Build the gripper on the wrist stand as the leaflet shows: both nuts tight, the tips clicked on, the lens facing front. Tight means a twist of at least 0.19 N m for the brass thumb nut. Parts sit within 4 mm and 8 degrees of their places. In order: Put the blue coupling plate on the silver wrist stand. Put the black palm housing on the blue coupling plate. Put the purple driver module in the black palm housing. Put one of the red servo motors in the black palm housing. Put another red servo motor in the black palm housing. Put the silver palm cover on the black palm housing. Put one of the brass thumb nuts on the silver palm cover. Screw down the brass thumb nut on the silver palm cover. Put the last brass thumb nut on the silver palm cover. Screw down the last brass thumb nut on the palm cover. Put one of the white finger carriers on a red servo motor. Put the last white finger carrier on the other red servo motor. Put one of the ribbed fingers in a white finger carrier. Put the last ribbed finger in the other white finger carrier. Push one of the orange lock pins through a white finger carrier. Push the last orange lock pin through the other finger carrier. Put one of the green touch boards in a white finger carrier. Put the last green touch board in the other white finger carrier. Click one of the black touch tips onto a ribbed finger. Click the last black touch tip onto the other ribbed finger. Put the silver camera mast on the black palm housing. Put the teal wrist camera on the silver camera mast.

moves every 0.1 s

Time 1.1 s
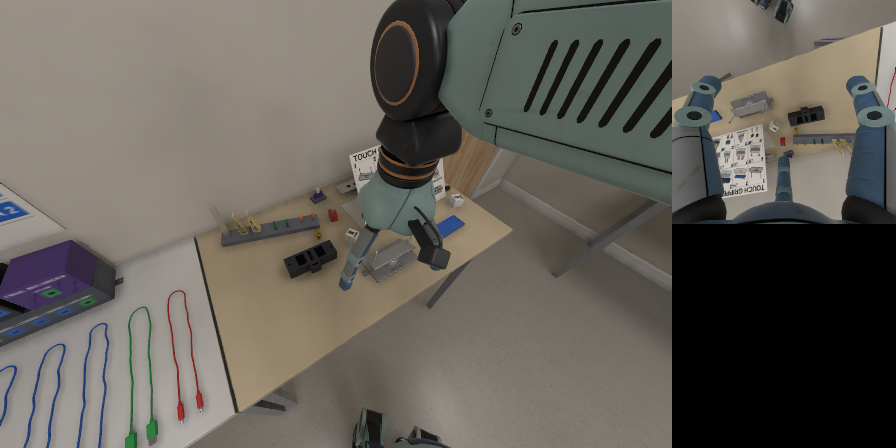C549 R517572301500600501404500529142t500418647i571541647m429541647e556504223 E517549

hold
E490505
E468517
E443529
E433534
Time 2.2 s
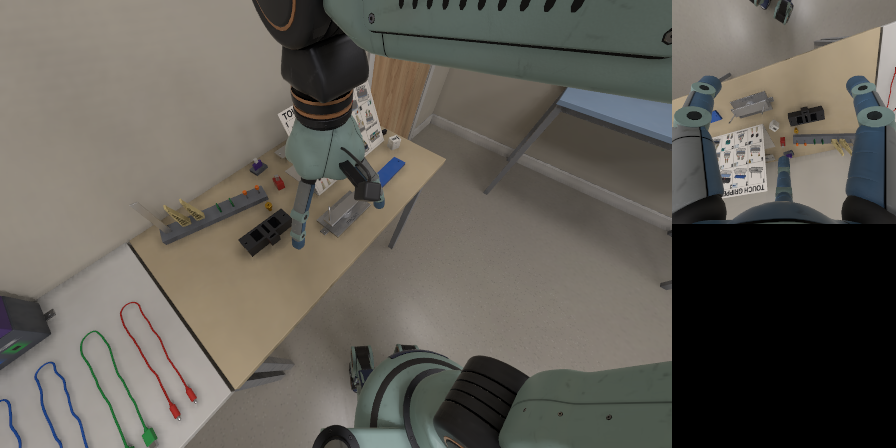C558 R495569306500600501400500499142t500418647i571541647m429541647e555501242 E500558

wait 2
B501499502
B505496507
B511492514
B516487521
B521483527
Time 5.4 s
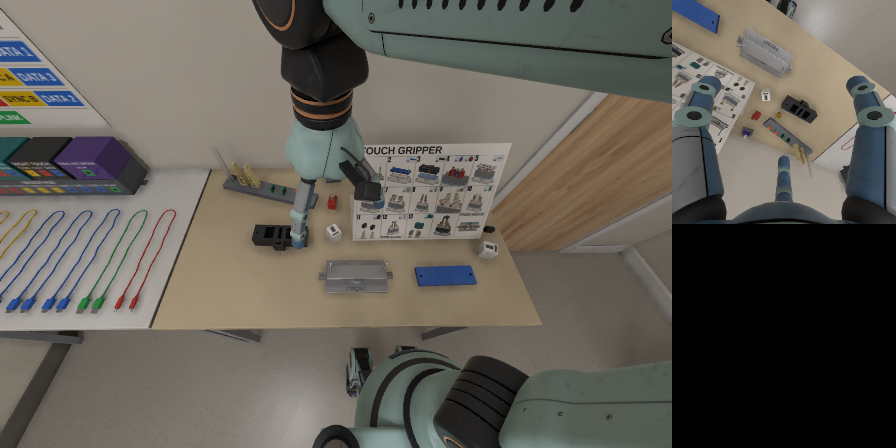C558 R495569306500600501400500499142t500418647i571541647m429541647e555501243 E500558

hold
hold
R507507501500508500500t500501501i498499501m502499501
R514514501500518500500t500506502i492496503m508496503
R521519502500526500500t500504501i494497502m506497502
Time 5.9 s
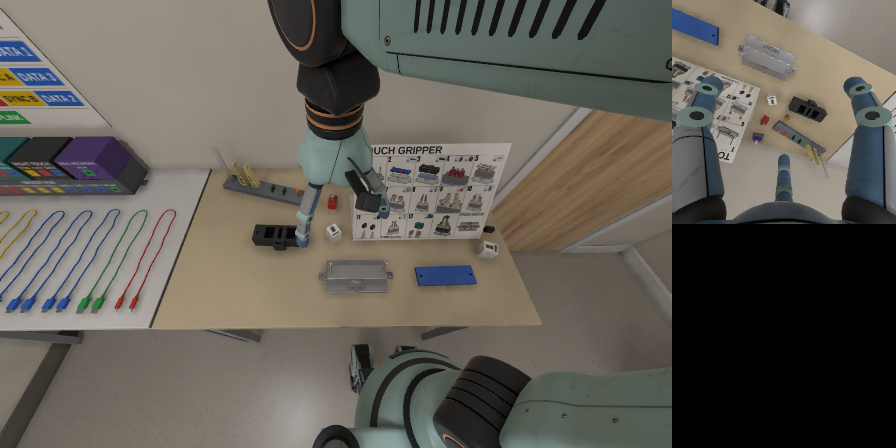C558 R499573306500600501402499517139t500421648i567539648m433539648e556501241 E500558

R526524503500531500500t500512503i484491504m516491504
R529527503500535500500t500501500i500500499m500500499
R531528503500537500500t500510502i487492502m513492502
R531529503500538499500t500497497i506503496m494503496
R530529503500538499500t500503500i497498500m503498500
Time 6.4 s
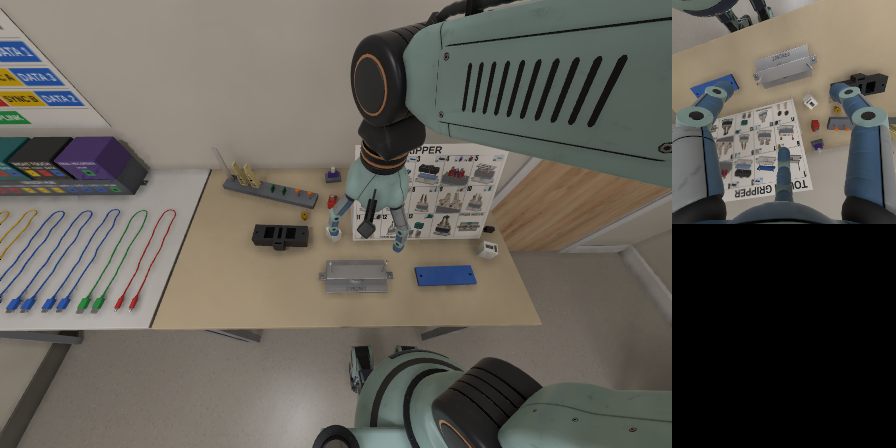C558 R515589308500600500434500575121t500429649i558534649m442534649e558501236 E500558

R530529503500538500500t500515500i482490500m518490500
R531529503501538500500t500503499i500500499m500500499
R532529503501538499500t500509499i491495500m509495500
R531529503500537499500t500493498i510506497m490506497
R530529503500537499500t500495498i508504497m492504497
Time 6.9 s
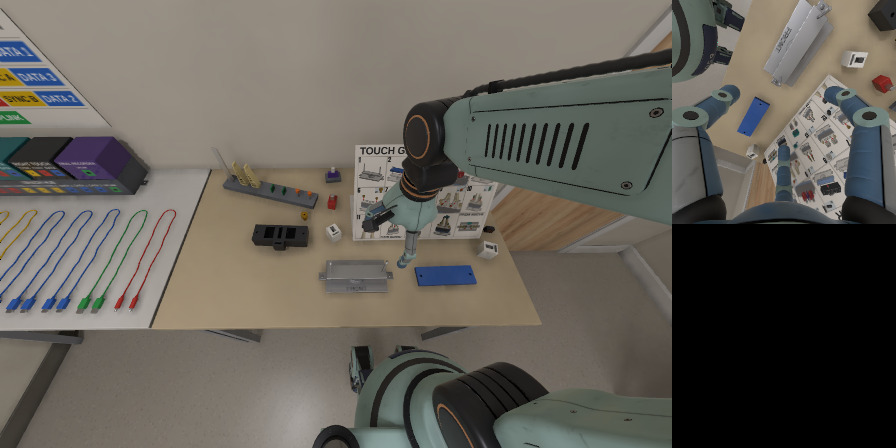C558 R531603310499600500493500600104t500437648i551529649m449529649e555501236 E500558

R530529503500537499500t500497499i506504498m494504498
R530529503500537499500t500500499i503501498m497501498
R531528503500538499500t500503500i501501500m499501500
R531529503500538499500i499499500m501499500
R531529503500538499500t500503500i497498500m503498500
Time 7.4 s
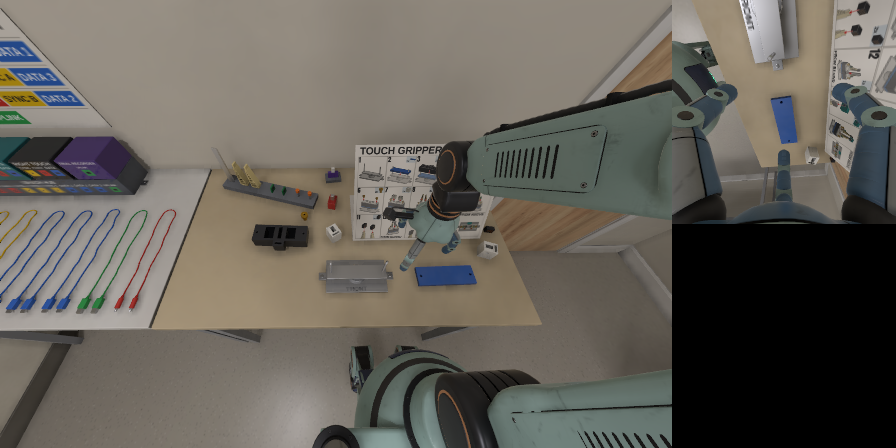C558 R549621312499600500566501575116t500435647i558533647m442533647e552501244 E500558

R531529504501538499500t500509500i489494501m511494501
R530528503501537499500t500503500i497498500m503498500
R530529503500537499500t500499500i499500500m501500500
R530529503500537499500t500507501i489494500m511494500
R531529504500538499500t500501500i499499500m501499500
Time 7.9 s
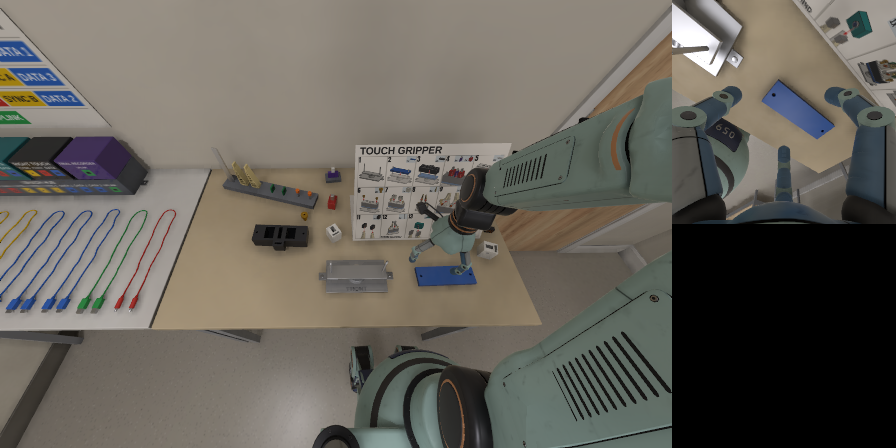C558 R566636313499600500599501513096t500442647i548528647m452528647e554504260 E500558

R531529504500537499500t500503500i496498500m504498500
R528527503500534499500t500512499i485491498m515491498
R525524503500531499500t500502499i501500499m499500499
R519518503501524499500t500503499i498499499m502499499
R514513502501517499500t500494500i509505500m491505500
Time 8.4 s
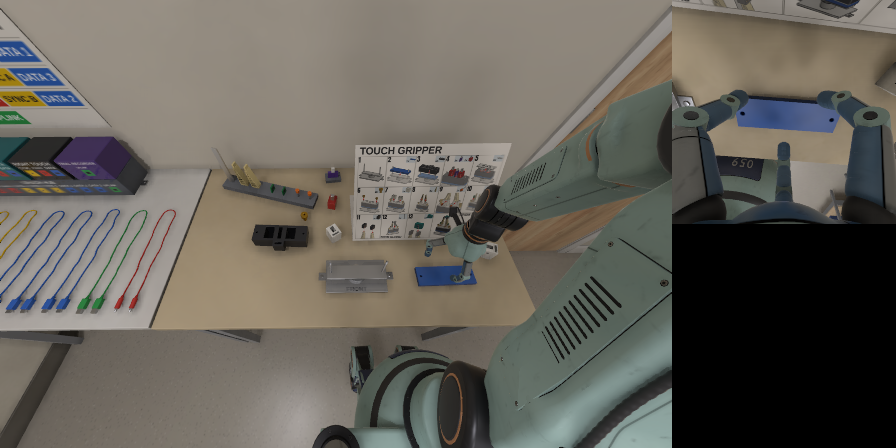C558 R579649315499600500591501458086t500447646i544525646m456525646e562511274 E500558

R507507501500509499500
R502502500
hold
hold
R500507496
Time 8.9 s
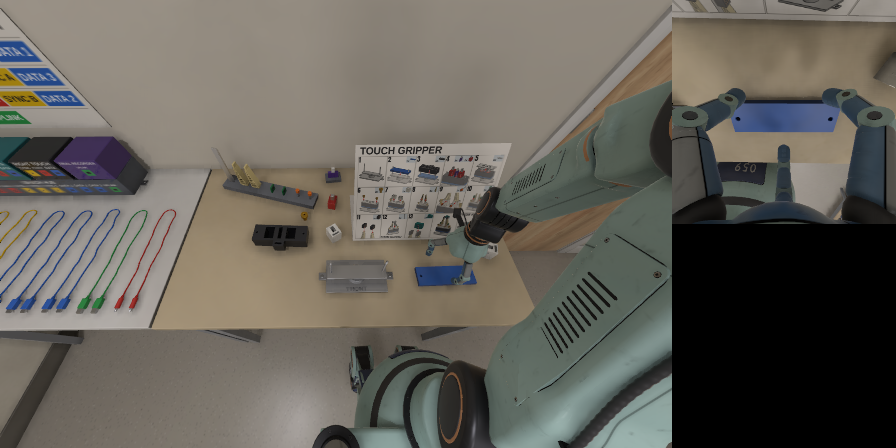C558 R581650315500600500589500454096t500444647i548528647m452528647e563512276 E500558

R501514492
R501517491
R501516493
R500516495
R500514498
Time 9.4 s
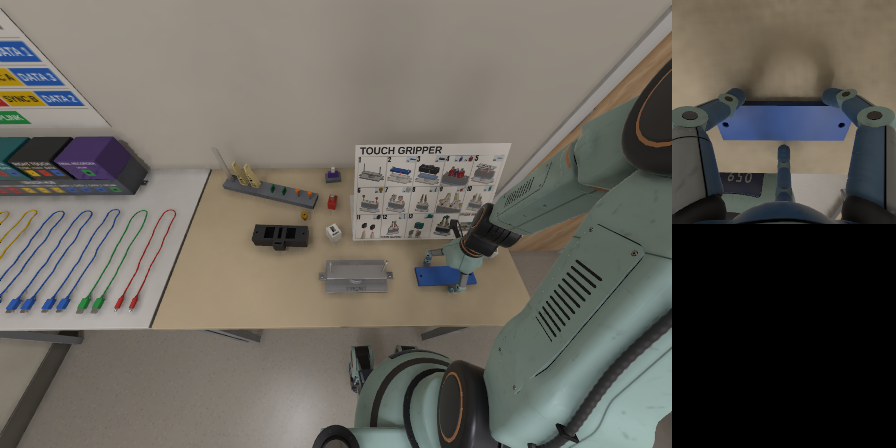C558 R581659311500600500589500454096t500444647i548528647m452528647e566515282 E500558

R500508500
hold
Rt500512500i490494500m510494500
Ri489494500m511494500
Rt500511500
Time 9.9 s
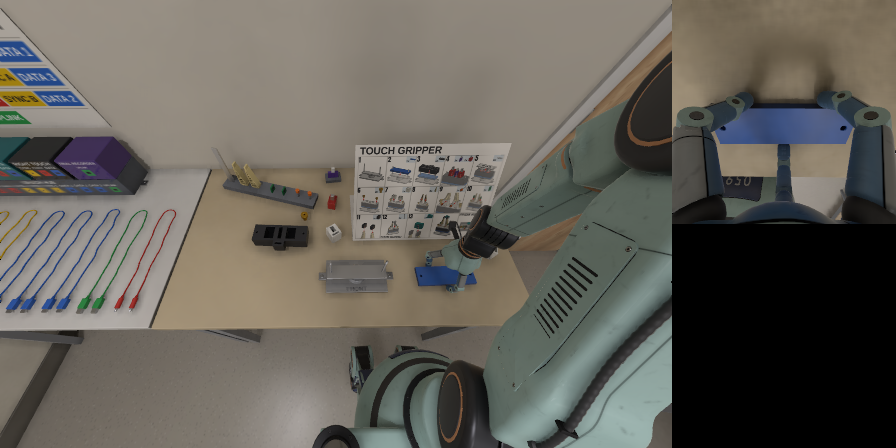C558 R581660311501600500589499454079t500453647i542524646m459524647e566516283 E500558

Rt500502499
Rt500504499i496498500m505497500
Rt500508499i491495499m510494499
Rt500511499i488493498m513492498
hold
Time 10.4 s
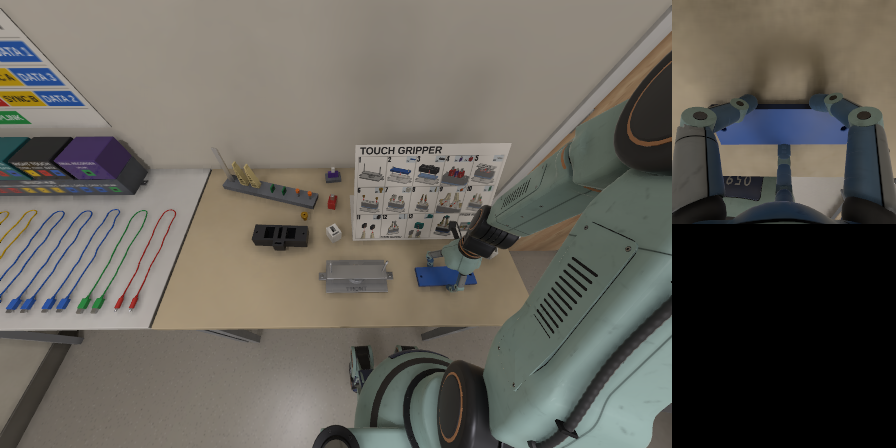C558 R581660311500600500589499454070t500458646i535518646m460523646e566516284 E500558

Rt500511498i489496498m516490497
Rt500511498i491499499
hold
Rt500509498i491500499
hold
R500500500i491501499m515488497
R500498500
R500494500i490502499
R500490500
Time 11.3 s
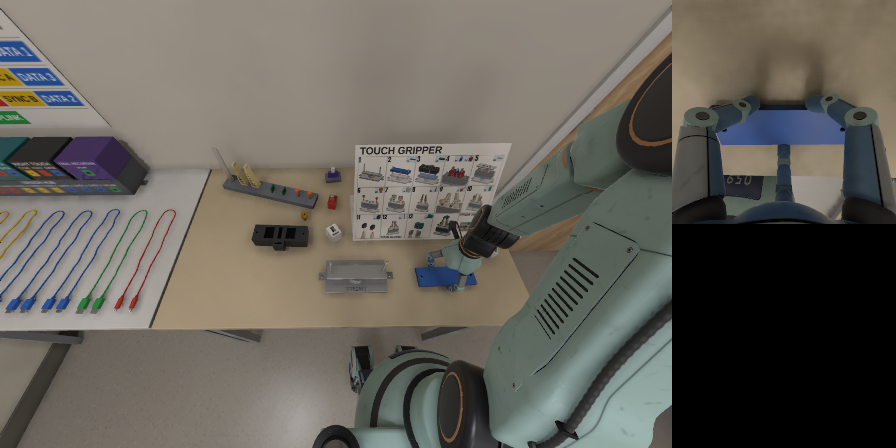C558 R581659311500600500589500454067t500461646i533517646m459523647e566516283 E500558

R500486500i491497498m517490497
R500483500
R500485501
hold
R501498500
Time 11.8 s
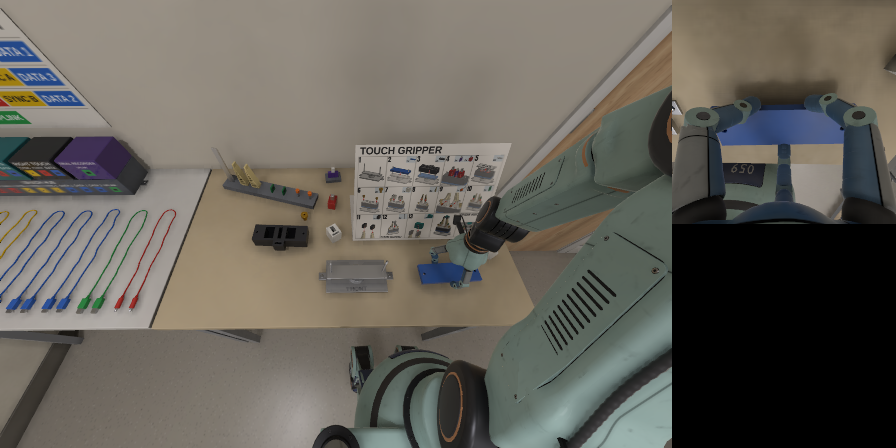C558 R581653312500600500589500454065t500462646i533516646m459524647e564512277 E500558

hold
R500499500
R499493500
R500481500
R500467500i491500498
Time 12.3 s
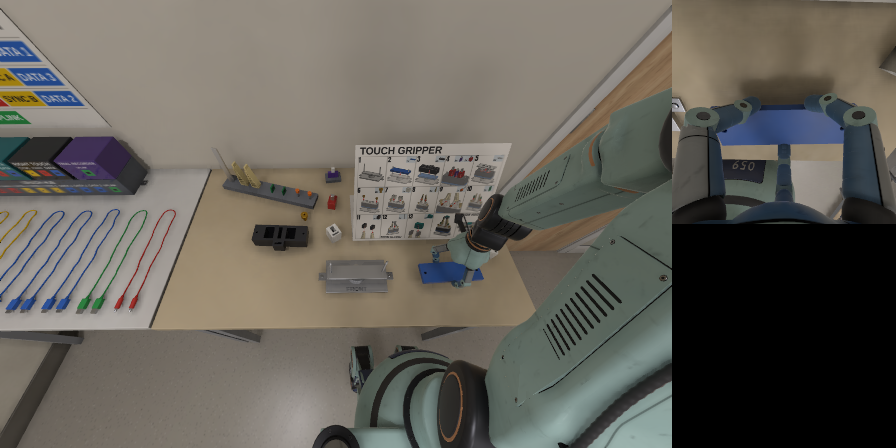C558 R581649311500600500589500454065t500462646i533515646m459524647e563510273 E500558

R499456500499501500500
R492451498
R481449497499501500500
R468456496i490501498
R455471495499501500500
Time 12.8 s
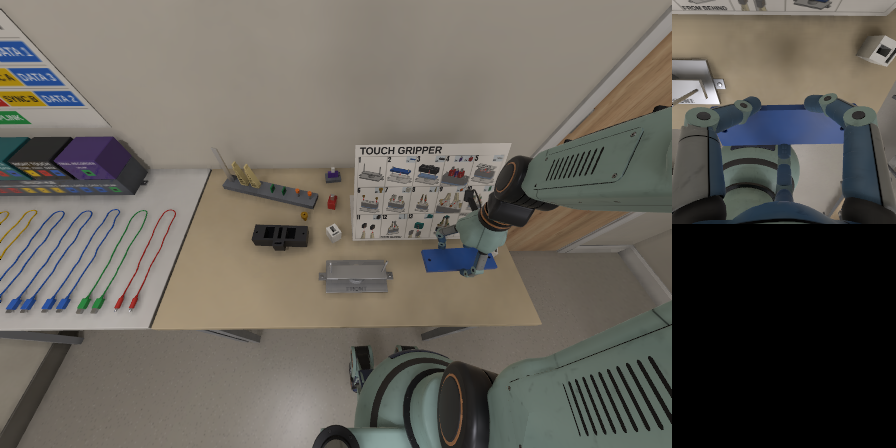C558 R573625310501600500588499453065t500462646i533515646m459524647e553502250 E500558

R447485494
R443494493499501501500
R443499492
R441500492499501501500
R442500493
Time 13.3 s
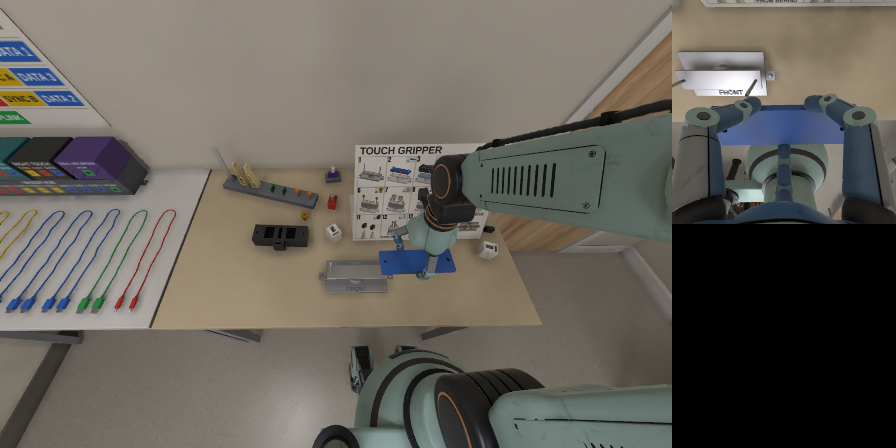C558 R543621306502600499587498451065t500462646i532516646m459524647e552501242 E500558

R441500493500501501500i490502498m516488496
R445502493
R452507494499501502500
R465514495
R480519498i493498498m518491496
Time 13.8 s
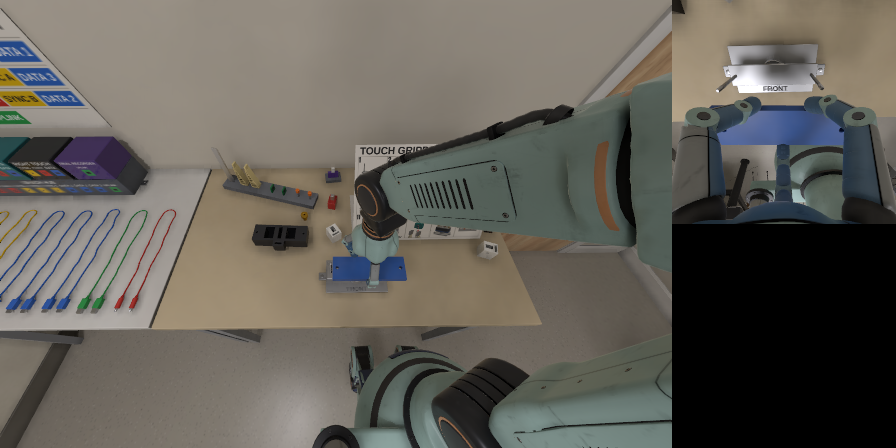C558 R518623303501600499587498450065t500462646i531516646m458523647e550502250 E500558

R492516499
R498508499
hold
Ri491500498m516489497
hold
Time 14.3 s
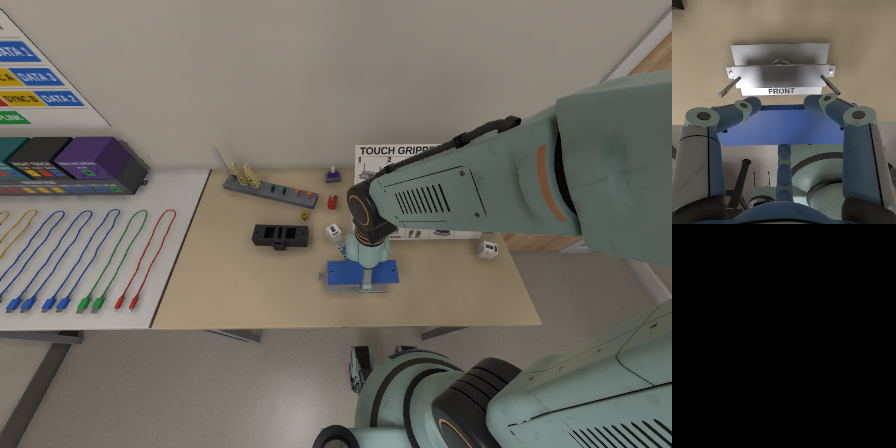C558 R515628303500600498587499450064t500462646i532515645m459524647e548503253 E500558

R499500506
R497501517
R496503522
R497505519i491501499m516488497
R499504512
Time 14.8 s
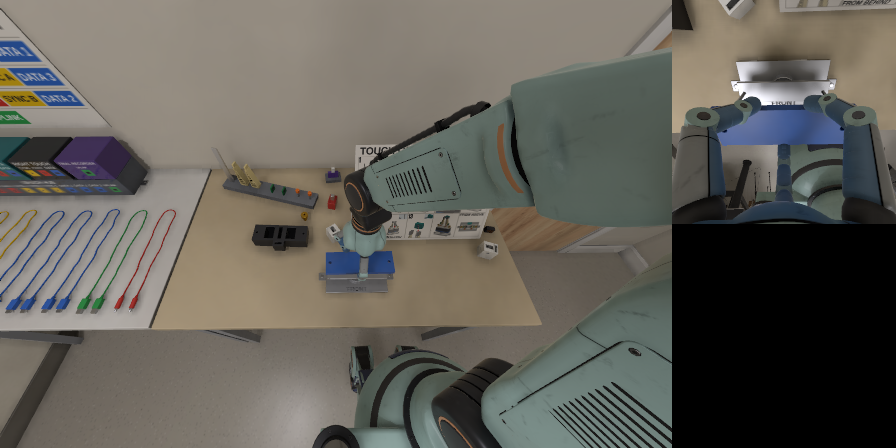C558 R514630310500600498587499450064t500462646i532515645m459524647e545505259 E500558

hold
R500500500
hold
hold
hold
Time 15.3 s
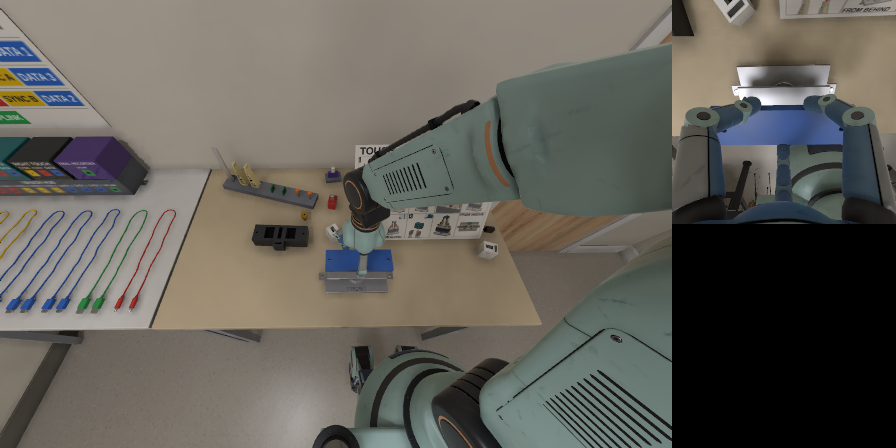C558 R514631311500600498587499450064t500462646i532515646m458523647e544505261 E500558

R500500500500499499500i491502498
hold
R500501500
R500502500
R500503500i493498498m518491496
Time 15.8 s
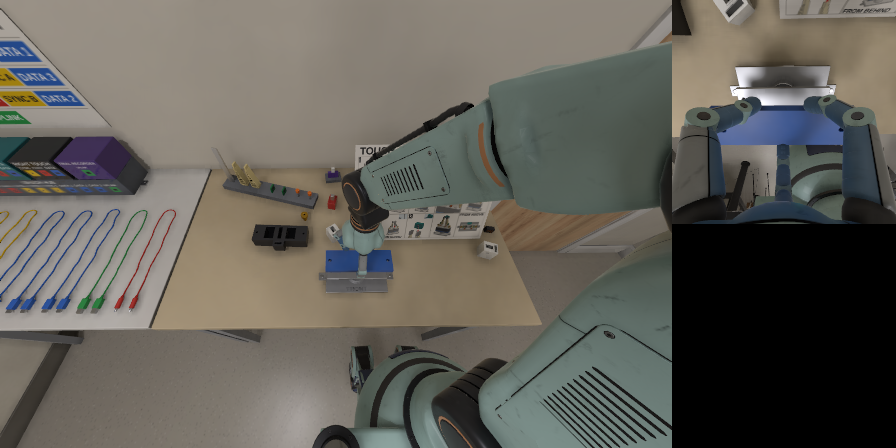C558 R514632311501600498587498451064t500463646i531516646m458523647e544505261 E500558

R500503500
R500502500
R500501500
hold
Ri492501499m517489497
hold
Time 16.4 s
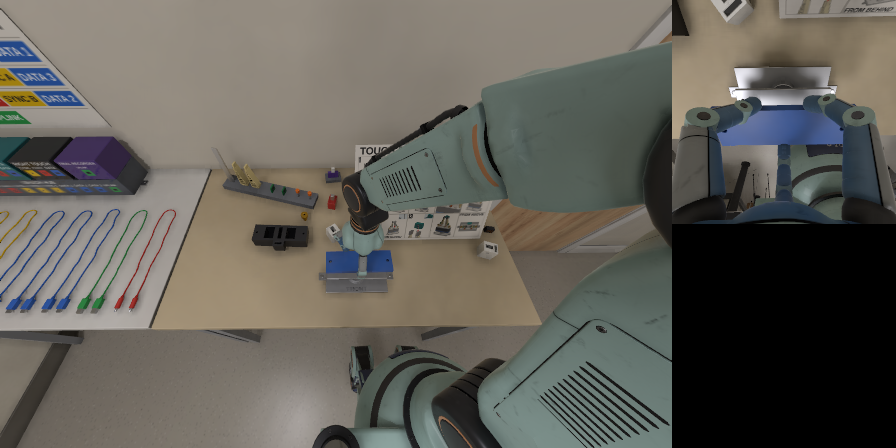C558 R514633312501600498587498451064t500463646i532515645m459524647e543506262 E500558

R500501500500499500500
R500511500
R500521500
R500527500
R500528500i492501498m517488497
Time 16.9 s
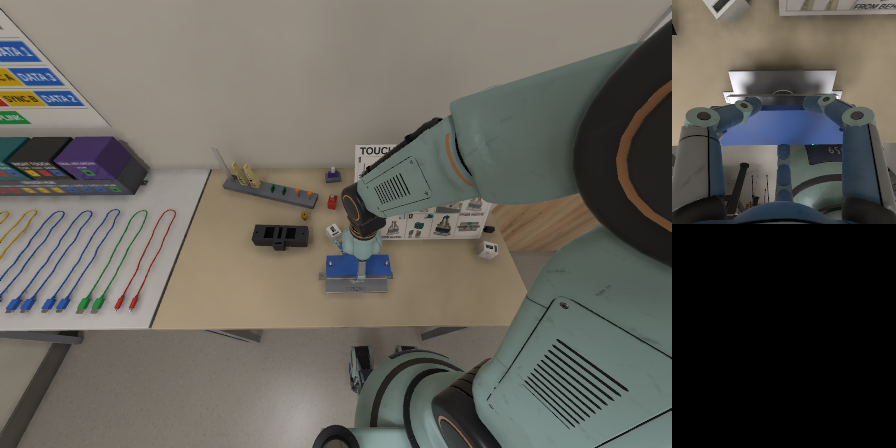C558 R514641312501600498587498451064t500463646i531515646m458524647e540508268 E500558

R500523500
R500517500
R500512500
R500508500
hold
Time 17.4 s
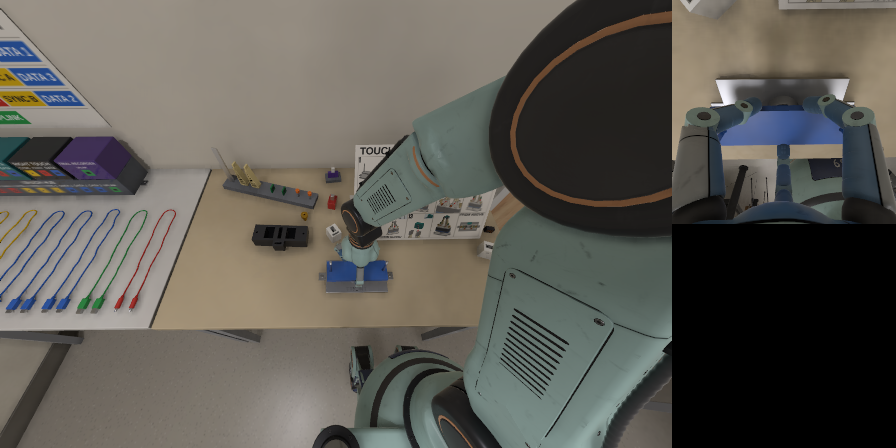C558 R514650312501600498587498451063t500463645i531515645m458524647e536512276 E500558

R500501500
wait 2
R500502500t500503500i496501500m509494499
Rt500499500i499500500m500500501
Rt500498500i502501500m498501500
Rt500496500i504502500m497502500
Rt500487500i514509500m492505499
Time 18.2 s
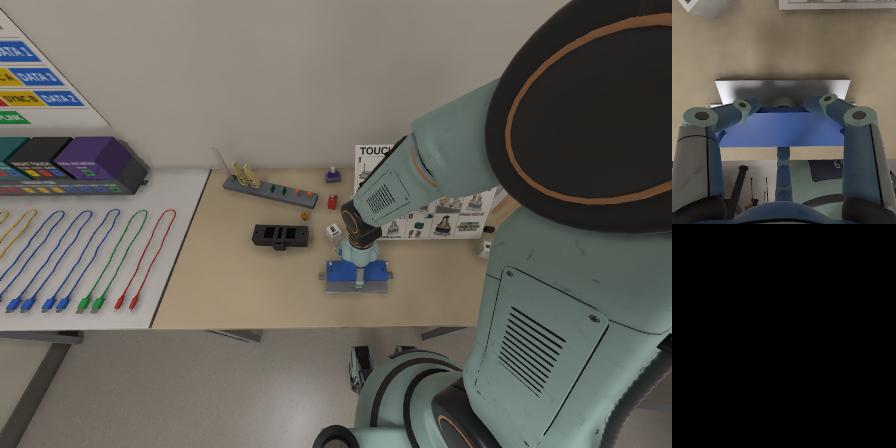C558 R514651312501600498587498451070t500460646i533516645m455525647e536512276 E500558

Rt500480500i518513500m488507499
Rt500484501i514510501m493505500
Rt500493501i507506501m500501500
Rm505498500
Rt500501500i500501500m505497500
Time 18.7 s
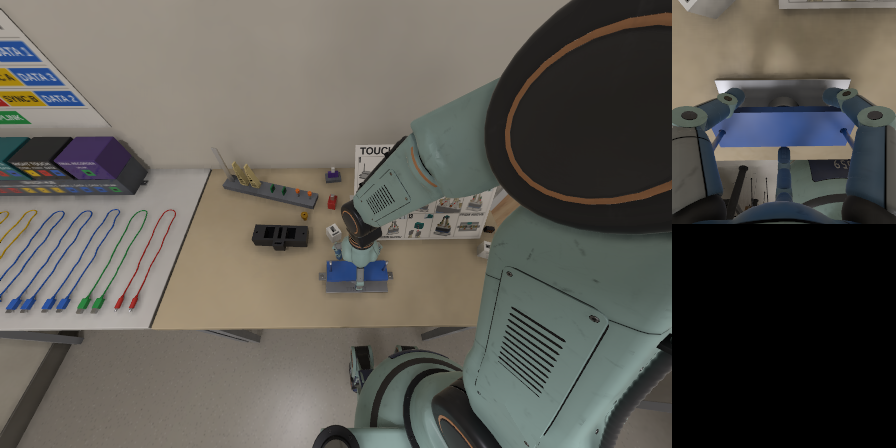C558 R514651312501600498587498451099t500443647i549528647m449529647e536512276 E500558

Rt500501500
hold
hold
R500487500
R500475500500497500500
R499471500500486500500
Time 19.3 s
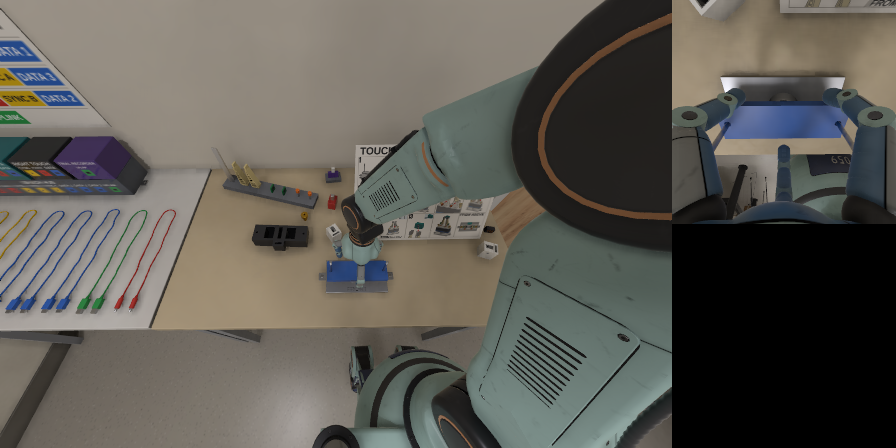C558 R514645312501600499588498453096t500444647i549528647m451528647e538510272 E500558

R497475502500475501500
R490482509500468501500
R482490516499464501500
R477497520499463500500
R474499522500463501500
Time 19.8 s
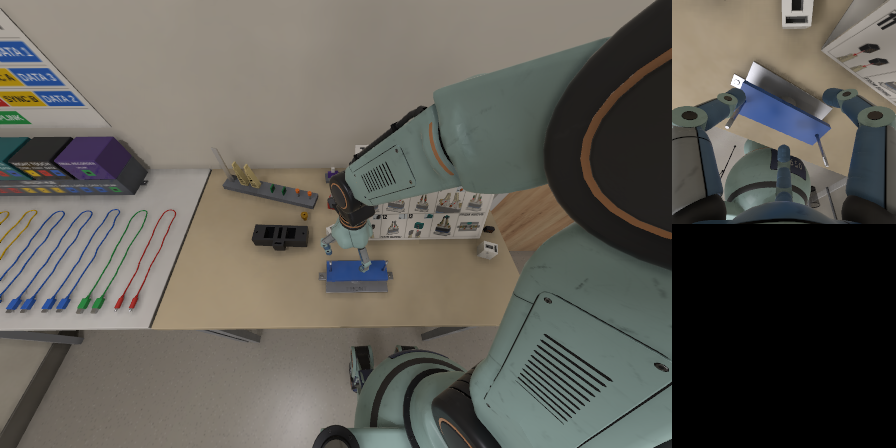C558 R507637318501600499599499510096t500444647i549528647m451528647e538509270 E500558

R474500522500463501500
R474500521500463501500
R473500520500463501500
R472500518500463501500
R471501515500464501500
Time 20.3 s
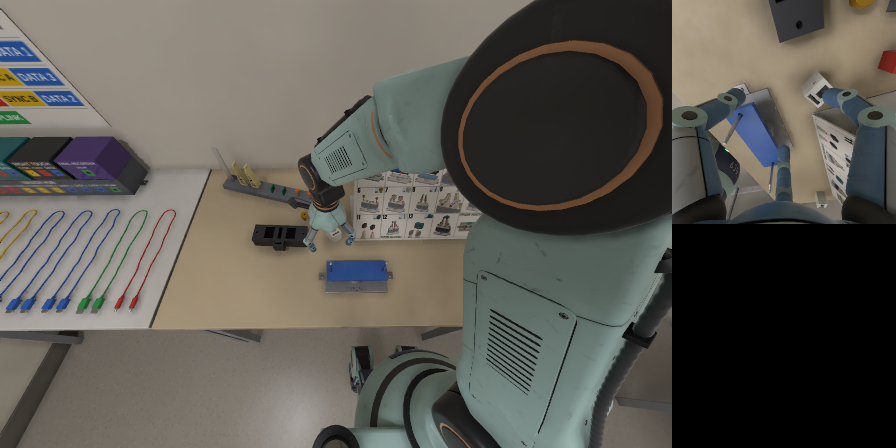C558 R492637329501600499569500572096t500444647i549528646m451528647e530515278 E500558

R470501513500464501500
R469500511500463501500
R468500509500463501500
R467500507500463501500
R467500505500464501500
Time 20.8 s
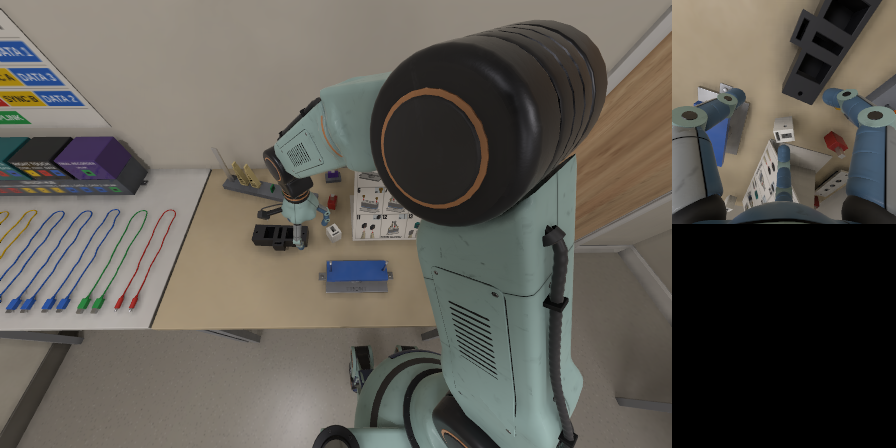C558 R475637334501600499507501600096t500444647i549528646m451528647e520521283 E500558

R467500504500463501500
R468502503500463501500
R471506503500463501500
R477511502500464501500
R484515502500467501500
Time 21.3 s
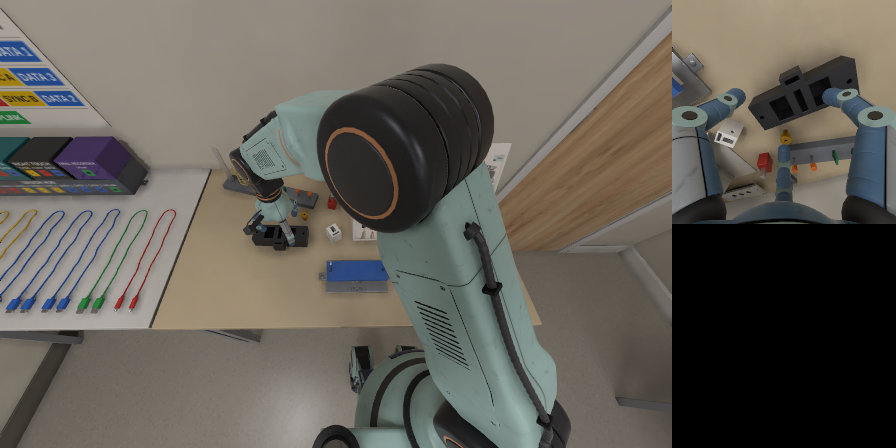C558 R459639336501600500441501581096t500444647i549528646m451528647e511528286 E500558

R489517501500471501500
R494516500500476501500
R498513500500483501500
R500507500500491501500
hold
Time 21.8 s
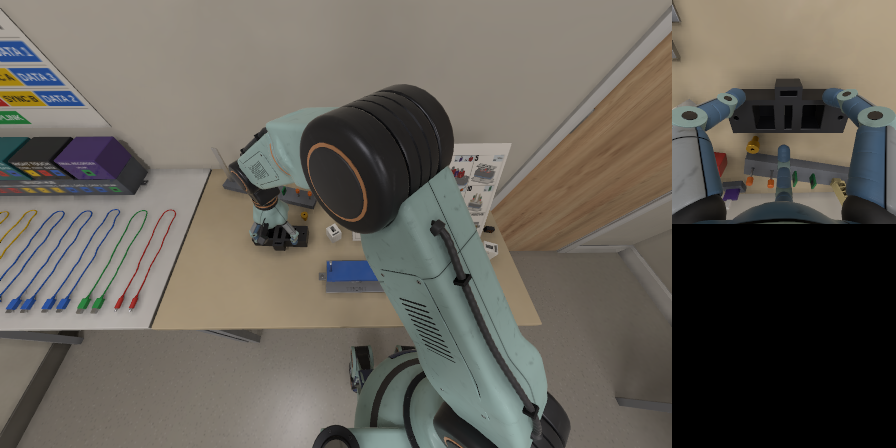C558 R455647336500600500415500553096t500444647i549528646m451528647e507533288 E500558

hold
hold
R497510502
R495519503
R495522502
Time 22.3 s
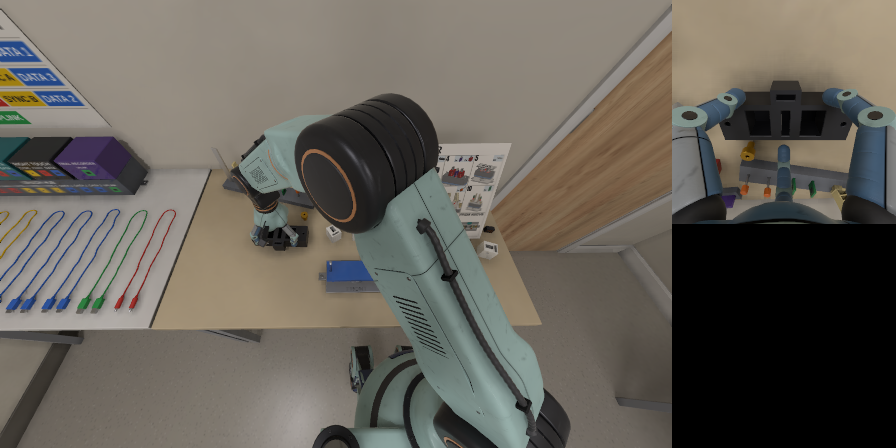C558 R454652337500600499415500553096t500444647i549528646m451528647e506535290 E500558

R498519501501500500500
R500511500
hold
hold
R500500500t500504500i495497500m505497500
Rt500510500i489494500m510494500
